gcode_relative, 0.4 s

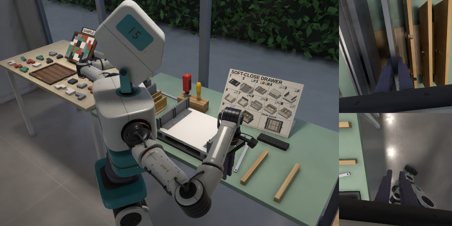R 330 -360 214, -1 0 -100, -94 -35 0, 18. L 235 573 61, 0 0 -100, 50 -86 0, 12. Base. Camera -115 -1039 1027, 27 79 -56, 94 -35 -4

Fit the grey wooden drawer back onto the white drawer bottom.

T2 G91 G1 X0.3 Y-0.4 Z58.9 A0.0 B0.0 C0.0 S0.0
